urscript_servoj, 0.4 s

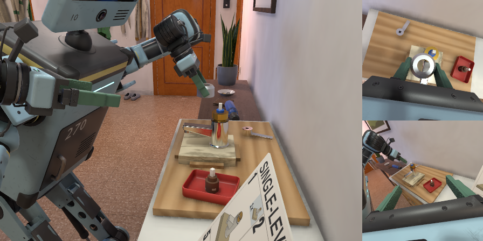R joints 58 48 37 144 -69 89 11, 329 -263 325, 56 78 -29, 81 -58 1, 110. L joints 141 42 -84 131 85 -99 -83, 440 163 227, 52 9 -85, 16 -99 0, 54. Torso joints 390. Base. Camera 621 -723 470, -26 90 -36, 96 28 -1
servoj([1.0060, 0.8359, 0.6518, 2.5065, -1.2073, 1.5587, 0.1929]) # right
rq_move(0) # right
servoj([2.4647, 0.7272, -1.4721, 2.2948, 1.4827, -1.7303, -1.4438]) # left
rq_move(130) # left
set_torso([0.390])
set_base([0.000, 0.000, 0.0000])

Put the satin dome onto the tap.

servoj([1.0056, 0.8354, 0.6514, 2.5059, -1.2078, 1.5589, 0.1920]) # right
servoj([2.4478, 0.6951, -1.4941, 2.2552, 1.4114, -1.7179, -1.4558]) # left
rq_move(153) # left
set_base([0.000, 0.000, -0.0002])
